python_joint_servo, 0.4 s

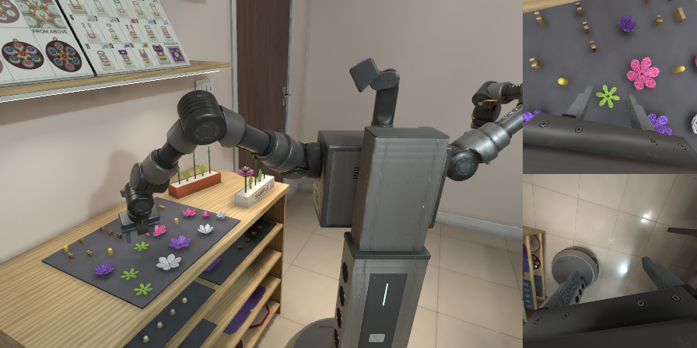R joints -5 128 3 117 -68 31 127, 361 -521 183, 0 0 -100, 0 -100 0, 110. L joints 47 144 -116 104 -1 21 -84, -12 750 53, 40 24 -88, 51 -86 0, 59. Torso joints 601. Base. Camera -932 370 654, 92 -1 -38, -1 -100 1
right.servo_j([-0.087, 2.228, 0.059, 2.050, -1.190, 0.549, 2.209])
right.gripper.move(0.110)
left.servo_j([0.826, 2.511, -2.022, 1.822, -0.026, 0.374, -1.474])
left.gripper.move(0.059)
torso.move(0.601)
base.move(0.000, 0.000, 0.000)

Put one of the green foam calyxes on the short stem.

right.servo_j([-0.088, 2.227, 0.058, 2.048, -1.190, 0.549, 2.206])
left.servo_j([0.878, 2.464, -2.077, 1.814, -0.015, 0.314, -1.494])
